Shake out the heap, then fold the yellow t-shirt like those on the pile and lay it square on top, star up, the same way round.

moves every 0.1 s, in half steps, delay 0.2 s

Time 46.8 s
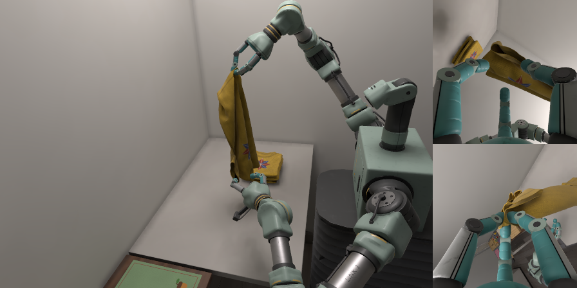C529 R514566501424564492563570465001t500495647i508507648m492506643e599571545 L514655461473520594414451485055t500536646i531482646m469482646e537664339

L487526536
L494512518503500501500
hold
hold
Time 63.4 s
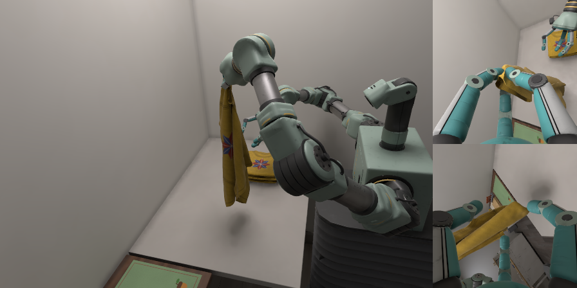C529 R526643521432554451573555459075t500455647i540523647m461522646e621632588 L507563471475547585596523516000t500508648i506495648m492497648e539580370

hold
hold
hold
R502496495
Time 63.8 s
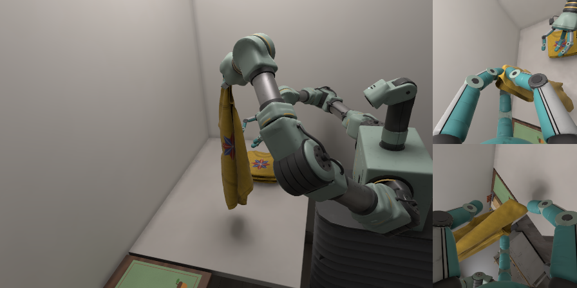C529 R525644521432553450573554458075t500455647i540523647m461522646e621633588 L507563471475547585596523516000t500508648i506495648m492497648e539580370

hold
hold
hold
hold
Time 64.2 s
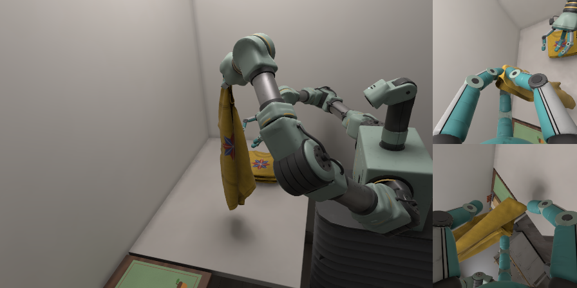C529 R525644521432553450573554458075t500455647i540523647m461522646e621633588 L507563471475547585596523516000t500508648i506495648m492497648e539580370

R502498499
hold
hold
hold
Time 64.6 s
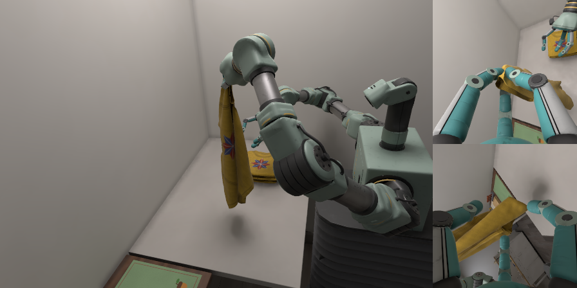C529 R526644521432553450573554458075t500455647i540523647m461522646e621633588 L507563471475547585596523516000t500508648i506495648m492496648e539580370

hold
hold
hold
hold
